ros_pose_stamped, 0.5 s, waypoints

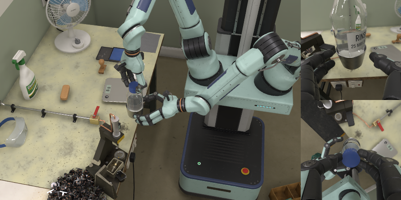R 400 -446 304, 0 -1 -100, -67 -74 0, 35, tips 0 -31 176, 15 25 177, -15 28 177. L 398 -418 158, 0 -94 -34, -100 0 0, 91, tips 0 59 176, 15 -54 178, -15 -54 178. Camera 1532 -130 1476, -66 -14 -73, -20 98 -1
right_pose: {position: {x: 0.3998, y: -0.4456, z: 0.3036}, orientation: {x: 0.933, y: -0.359, z: 0.000, w: 0.003}}
right_gripper: {position: 0.0351}
right_thumb: {thumb_x: 0.0000, thumb_y: -0.0312, thumb_z: 0.1757}
right_index: {index_x: 0.0152, index_y: 0.0250, index_z: 0.1771}
right_middle: {middle_x: -0.0152, middle_y: 0.0278, middle_z: 0.1773}
left_pose: {position: {x: 0.3978, y: -0.4178, z: 0.1580}, orientation: {x: 0.580, y: -0.578, z: 0.404, w: 0.407}}
left_gripper: {position: 0.0907}
left_thumb: {thumb_x: 0.0000, thumb_y: 0.0592, thumb_z: 0.1764}
left_index: {index_x: 0.0152, index_y: -0.0540, index_z: 0.1779}
left_middle: {middle_x: -0.0152, middle_y: -0.0540, middle_z: 0.1779}

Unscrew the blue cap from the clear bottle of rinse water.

right_pose: {position: {x: 0.3994, y: -0.4464, z: 0.3044}, orientation: {x: 0.933, y: -0.359, z: 0.000, w: 0.003}}
right_gripper: {position: 0.0212}
right_thumb: {thumb_x: 0.0000, thumb_y: 0.0000, thumb_z: 0.1636}
right_index: {index_x: 0.0152, index_y: -0.0007, index_z: 0.1664}
right_middle: {middle_x: -0.0152, middle_y: 0.0002, middle_z: 0.1666}
left_pose: {position: {x: 0.3978, y: -0.4383, z: 0.1500}, orientation: {x: 0.581, y: -0.578, z: 0.406, w: 0.406}}
left_gripper: {position: 0.0734}
left_thumb: {thumb_x: 0.0000, thumb_y: 0.0505, thumb_z: 0.1764}
left_index: {index_x: 0.0152, index_y: -0.0446, index_z: 0.1779}
left_middle: {middle_x: -0.0152, middle_y: -0.0446, middle_z: 0.1779}
